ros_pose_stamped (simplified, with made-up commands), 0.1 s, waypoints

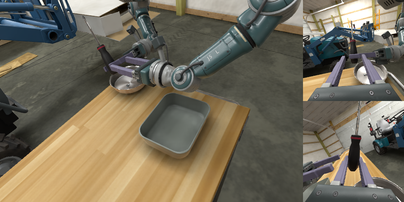R 301 77 1077, 94 33 11, 33 -79 -52, 29. L 275 128 1100, 34 -94 -10, -94 -33 -11, 52. Camera 419 609 1395, -30 -66 -69, -84 53 -14
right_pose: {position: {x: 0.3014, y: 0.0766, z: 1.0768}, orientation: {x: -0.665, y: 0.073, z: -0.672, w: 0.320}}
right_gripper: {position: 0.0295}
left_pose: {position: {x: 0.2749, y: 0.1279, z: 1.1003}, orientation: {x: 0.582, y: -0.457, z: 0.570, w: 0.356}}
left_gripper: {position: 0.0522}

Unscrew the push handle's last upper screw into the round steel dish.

right_pose: {position: {x: 0.3013, y: 0.0765, z: 1.0774}, orientation: {x: -0.578, y: 0.338, z: -0.481, w: 0.566}}
right_gripper: {position: 0.0000}
left_pose: {position: {x: 0.2747, y: 0.1316, z: 1.0881}, orientation: {x: 0.582, y: -0.457, z: 0.570, w: 0.356}}
